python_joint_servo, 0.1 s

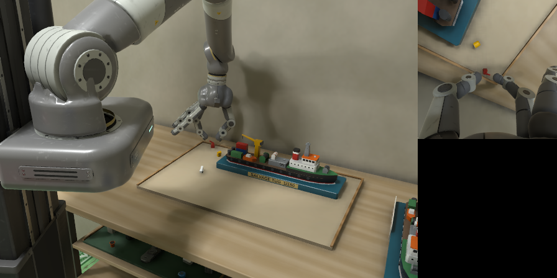R joints -53 59 26 82 -40 55 -112, 263 596 58, -7 -1 -100, -100 -5 7, 24, tips 0 -25 176, 30 122 159, 0 22 178, -30 124 157. Torso joints 868. Base. Camera 332 -660 567, -6 92 -39, 100 7 1
arm.servo_j([-0.921, 1.034, 0.453, 1.424, -0.706, 0.957, -1.950])
arm.gripper.move(0.024)
arm.move_thumb(0.000, -0.025, 0.176)
arm.move_index(0.030, 0.122, 0.159)
arm.move_middle(0.000, 0.022, 0.178)
arm.move_ring(-0.030, 0.124, 0.157)
torso.move(0.868)
base.move(0.000, 0.000, 0.000)

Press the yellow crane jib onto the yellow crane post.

arm.servo_j([-0.921, 1.056, 0.448, 1.427, -0.708, 0.914, -1.931])
arm.move_thumb(0.000, -0.024, 0.176)
arm.move_index(0.030, 0.126, 0.156)
arm.move_middle(0.000, 0.023, 0.178)
